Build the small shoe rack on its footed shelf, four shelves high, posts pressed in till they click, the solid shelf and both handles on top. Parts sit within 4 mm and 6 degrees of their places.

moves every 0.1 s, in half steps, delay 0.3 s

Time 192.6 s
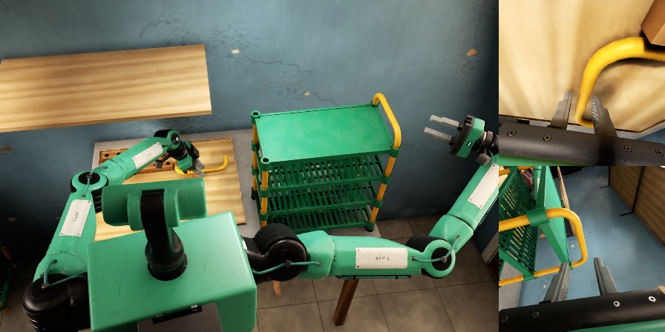C548 R623729490409491541510401501036e611762405 L455836540552585507486500599030e386761457

hold
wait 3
L497490496
L497472496e497478505
L502454488496498498500
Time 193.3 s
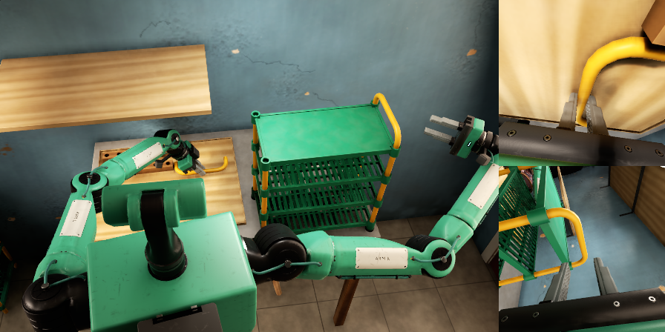C548 R623729490409491541510401501036e611762405 L455836540552585507486500599015e386761457

L508448473492492493500
L517448457487486486500
L522442444484480480500
L525436438480478478500
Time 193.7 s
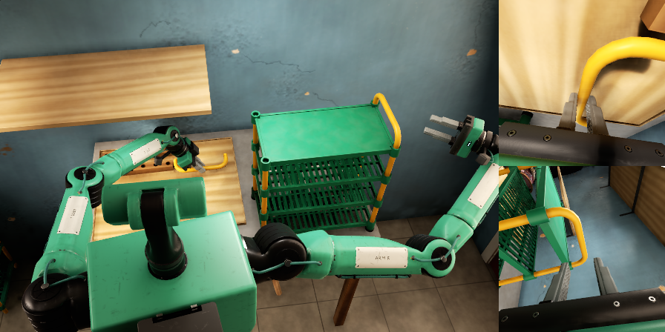C548 R623729490409491541510401501036e611762405 L456828538553584506484503599015e380755458

L527436435479478477500
L530436434479476477500
L527436435481476476500
L527434435481476476500
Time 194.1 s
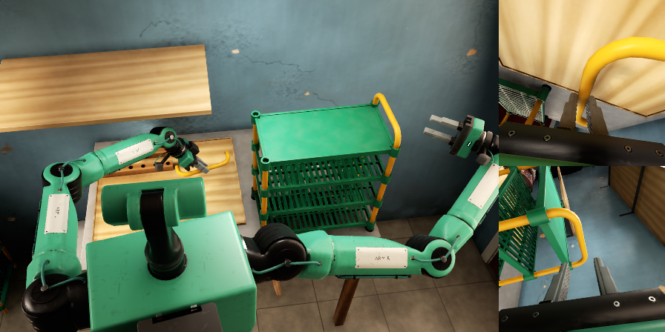C548 R623729490409491541510401501036e611762405 L462815525565576505470520593015e366749456

L527434435481476476500e461470488
L529436436483476477500e467464489
L530436434483476477500e470460488
Re501494503 L530436434484476475500e476454489
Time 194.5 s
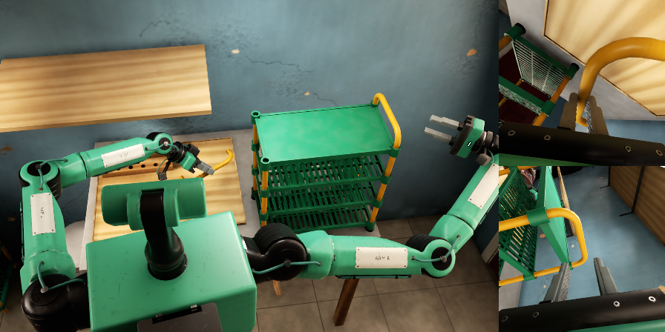C548 R623729490409491541510401501036e611762405 L468801512576565508458539582015e355743452

L527434435486476476500e481438489
L528434433488474477500
L530434434490472476500
L532434438490472476500e557350488
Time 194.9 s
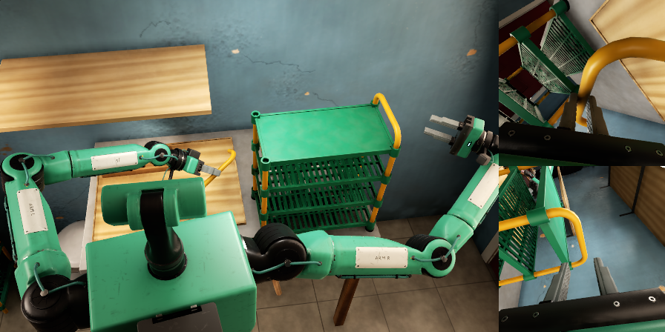C548 R623729490409491541510401501036e611761404 L475787498584553515452556568015e349730449

L531428444492474477500
L530424450492474477500
L530418457493474476500
L530414466489474474500e555424475
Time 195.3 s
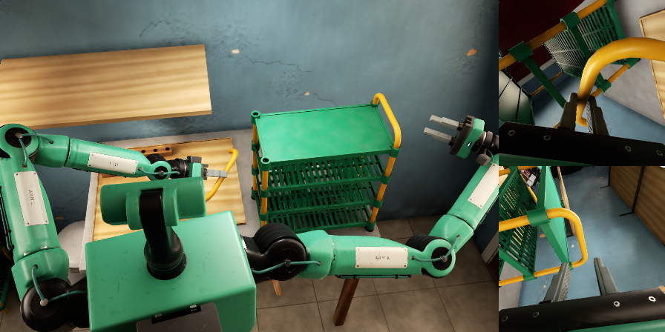C548 R624729490409491541510401501036e611762405 L482772484587540530451569553015e359699446

L532410474488476473500e540442477
L533406482486480472500e525460480
L530404487484482471500e515468481
L528402490484484471500e511472481
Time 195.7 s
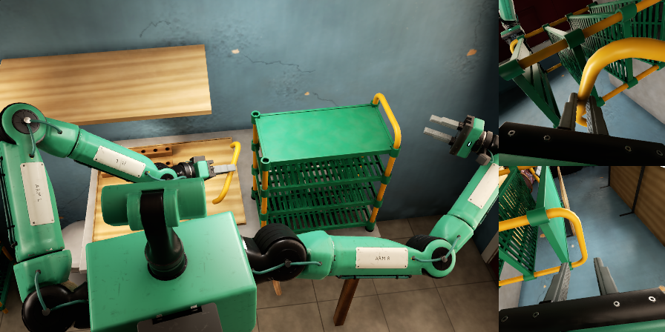C548 R623729490409491541510401501036e611761405 L488757478586528542455580539015e369684442

L527402492485486469500e512474482
L527400497483486468500e512476482
L526402498482484470500e513476484
L524406497483486472500e516476484
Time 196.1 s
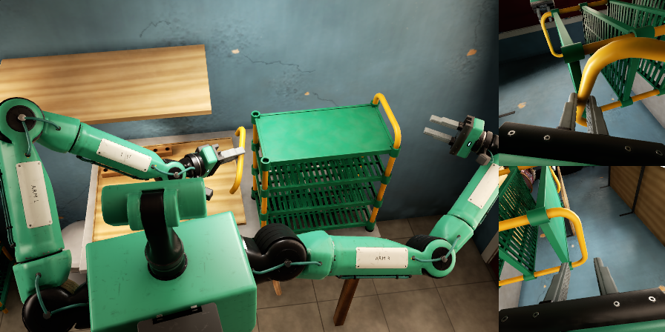C548 R623729490409491541510401501036e611761405 L495733475584514552472594521015e373674435

L522410498485488473500e516478484
L519422499488488477500
L513442498490492481500
L508462498495494488500
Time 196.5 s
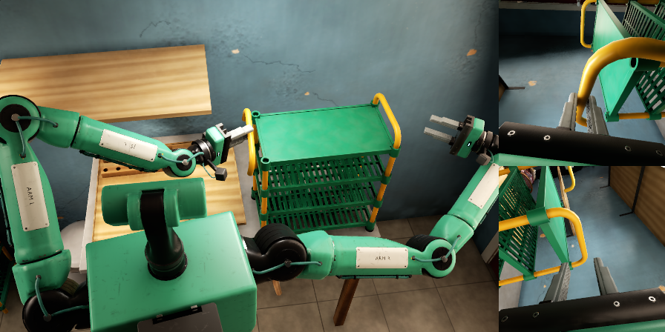C548 R623729490409491541510401501036e611761405 L500715475581505558489599507015e375669432

L501484498498498495500
hold
L497498496500500500500
hold
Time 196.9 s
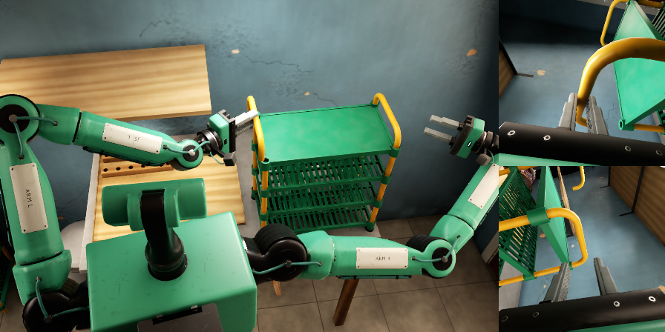C548 R623729490409491541510401501036e611761405 L503705476578500563500600500015e377666429

hold
L503508511
L507518524
L511526534e518528530
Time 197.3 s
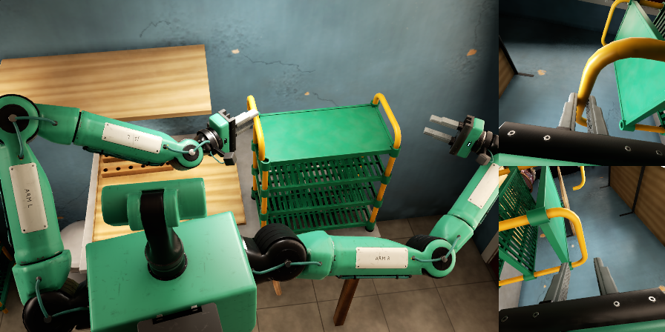C548 R623729490409491541510401501036e611761405 L503704476578500563500600500015e377666429

L513530539e520532534
L514536537e518538537
L512538532500502500500e516542536
L506536522
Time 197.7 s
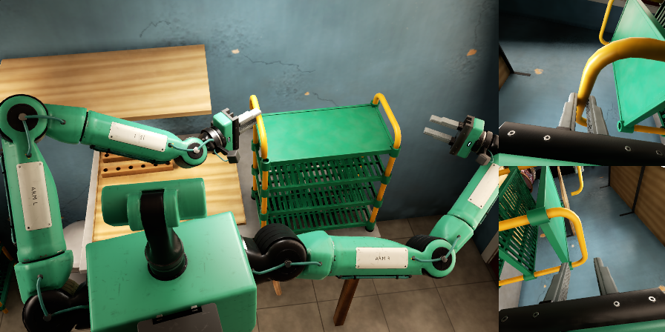C548 R623729491409491541510401501036e611761405 L505709482578500563500600500015e379670433

L502532513
L501526503
L499520497
L498520495
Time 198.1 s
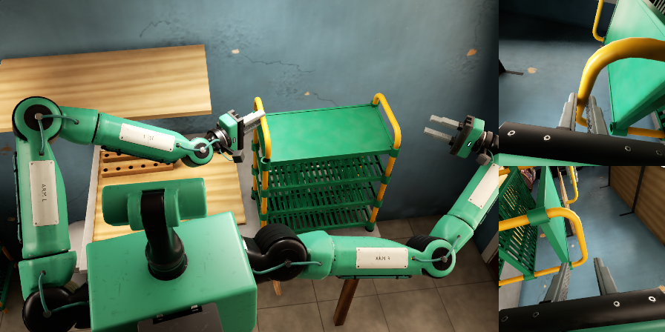C548 R623729490409491541510401501036e611761405 L508718489578500562500600500015e381680442

L497524496
L497526496e510514510
L500530496
L502532496
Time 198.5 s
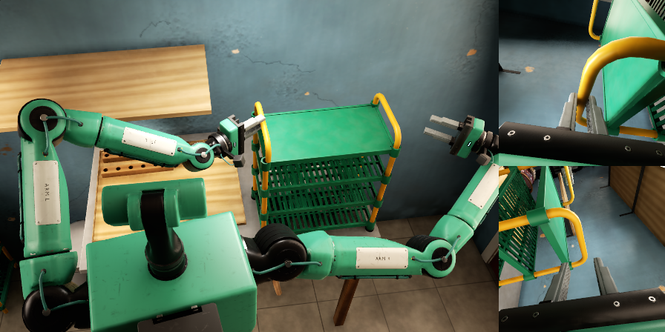C548 R623729490409491541510400501036e611761405 L508721490578499562502600500015e381684444

hold
hold
L501506498497502510500
L501482498498502508500
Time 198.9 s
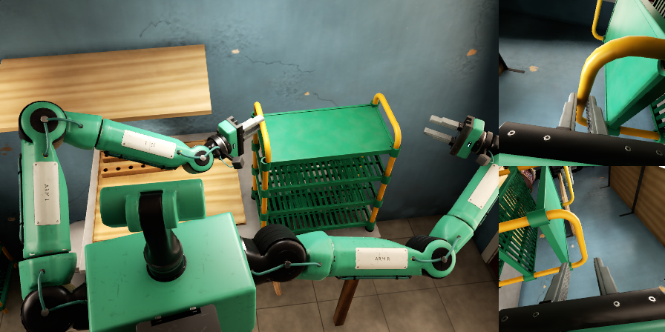C548 R623729490409491541510400501036e611761405 L507722490578496563504600501015e381686445

L500478500
L496484498
L494502494501502498500
L496512495e503516511
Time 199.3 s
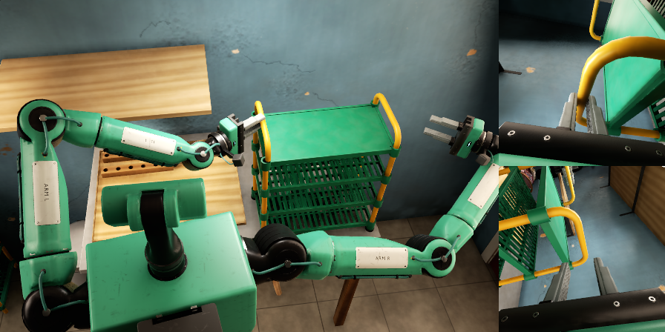C548 R624730491409491541510401501036e611761405 L508720490579500562500600500015e381682443

L496520498501500498500e508514511
L499522497
L500522496
L500518496
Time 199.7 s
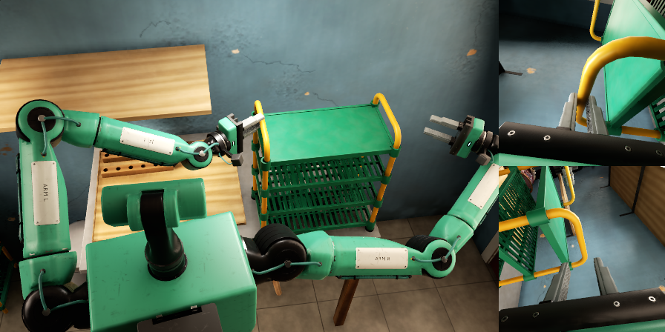C548 R623729490409491541510400501036e611761405 L507722490579499561501600501015e381684444

L500508496
L500506496
hold
hold
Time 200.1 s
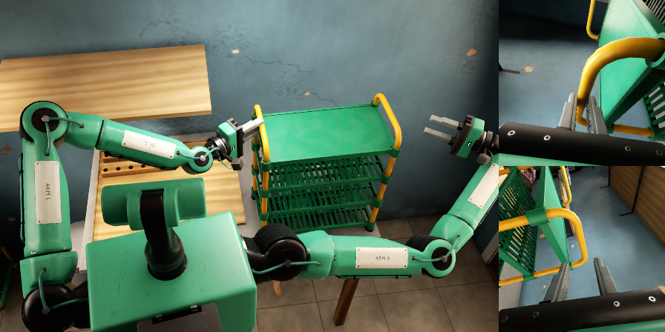C548 R623729490409491541510401501036e611761405 L507725490579498562502600500015e381686446

L500502496502500501521
L500498496
L499494497
L496494495
L481496485
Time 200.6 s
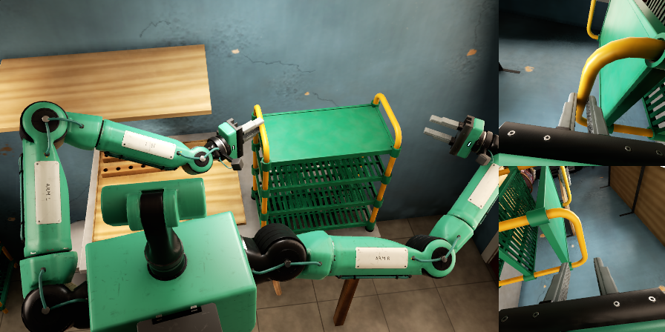C548 R623729490409491541510401501036e611761405 L508725490579498562502600500035e381687446

L466498474
L447498464e459488484
L433498461e444486478
L424496465e431496476
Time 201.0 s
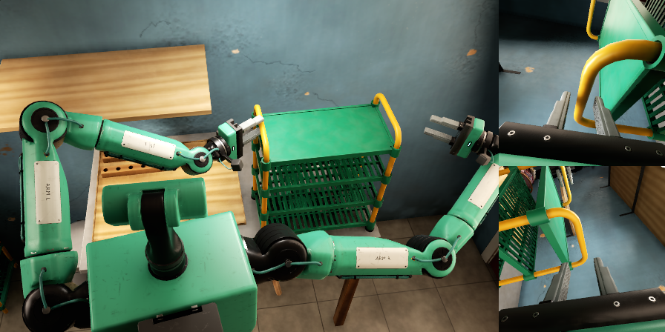C548 R623729490409491541510401501036e611761405 L505725488579498562502600501036e377686445

L422496475e424502476
L434498487e438506480
L454500493
L476500494
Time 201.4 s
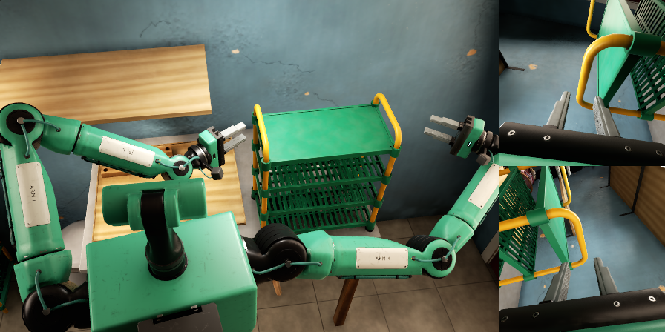C548 R623729490409491541510401501036e611761405 L491725481579498562502600501036e362685439

hold
hold
L498498499500500500500
L496498498
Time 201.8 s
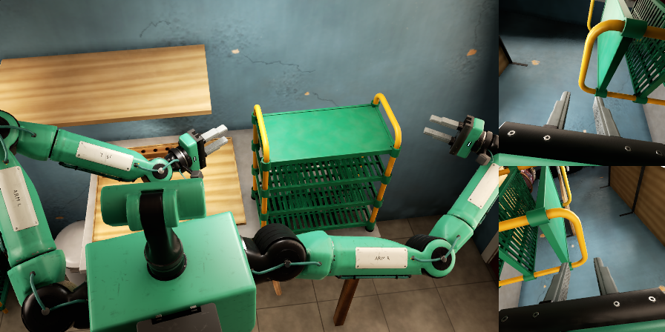C548 R623729490409491541510401501036e611761405 L482725480579498562502600501036e356685437

hold
hold
hold
hold
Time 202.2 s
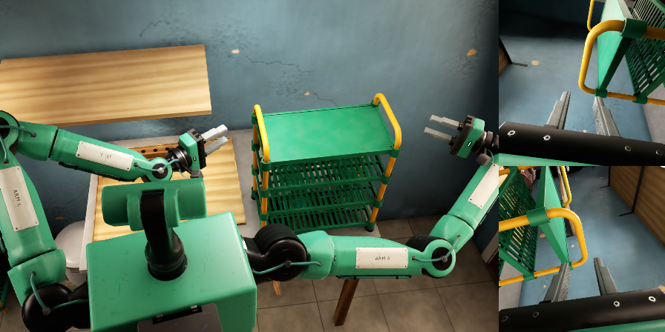C548 R623729490409491541510401501036e611761405 L482725480579498562501600501036e356685437

hold
hold
hold
hold
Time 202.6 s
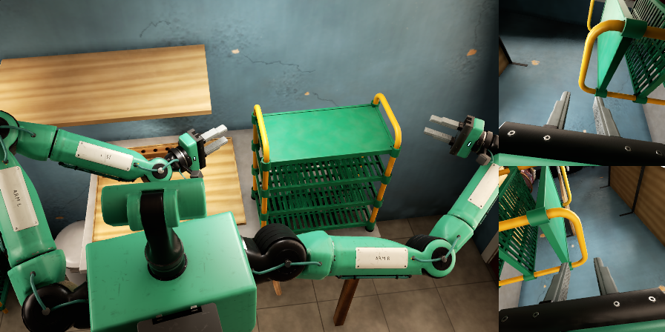C548 R623729490409491541510401501036e611761405 L482725480579498562501600501036e356685437

hold
hold
hold
hold
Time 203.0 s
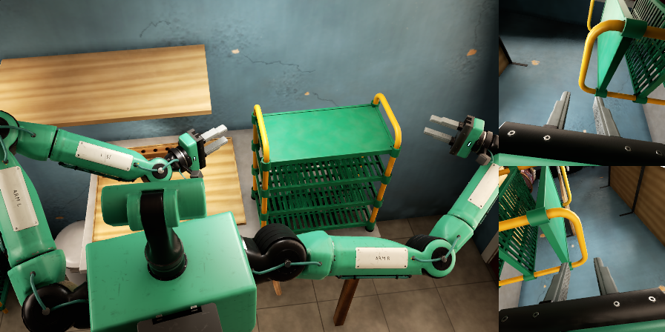C548 R623729490409491541510401501036e611761405 L482725480579498562501600501036e356685437

done
